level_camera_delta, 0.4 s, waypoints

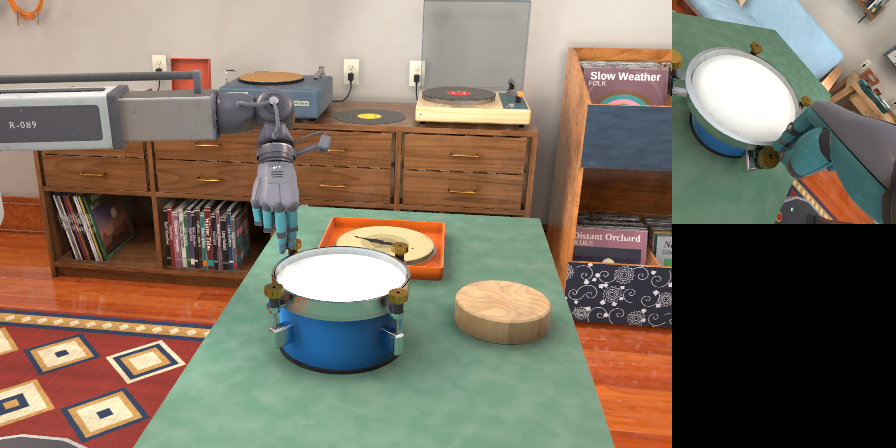R -83 451 1121, 0 100 0, 7 0 -100, 0, tips 11 47 118, 23 49 119, 7 53 125, -8 28 64, -17 31 57. Base. Camera 592, 0 35 94, 100 0 0

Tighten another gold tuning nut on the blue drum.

R497498503501499500536t503472504i502525504m499522498r499503513l500501510 B500500500
